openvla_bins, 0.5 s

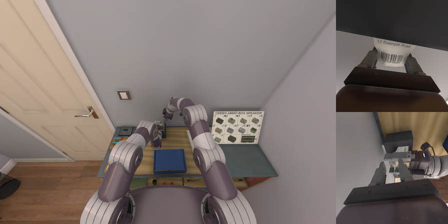R -25 55 898, -34 54 77, 0 82 -58, 36. L -80 77 951, 0 -65 76, -100 0 0, 70. Base. Camera 864, 0 -72 -70

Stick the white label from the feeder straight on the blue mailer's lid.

110 128 131 128 128 128 98 128 129 127 130 128 128 191 128 128 128
